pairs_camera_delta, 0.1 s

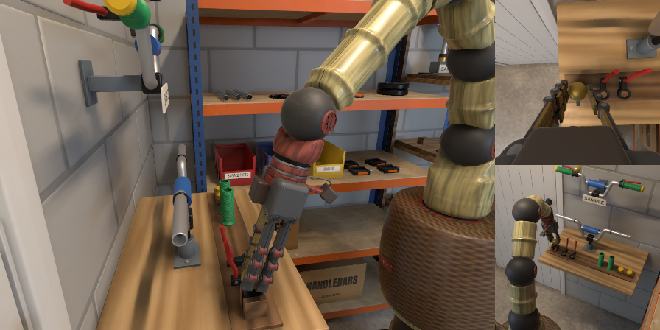R 10 181 525, -29 92 25, -20 -31 93, 41. Base. Camera 435, 0 -95 -32

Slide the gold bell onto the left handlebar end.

position x=-8 y=-46 z=-28 rotation rx=+0.0 ry=+0.1 rz=+0.0 grip=-2 | base forward=+0 left=+0 turn_left=+0.0
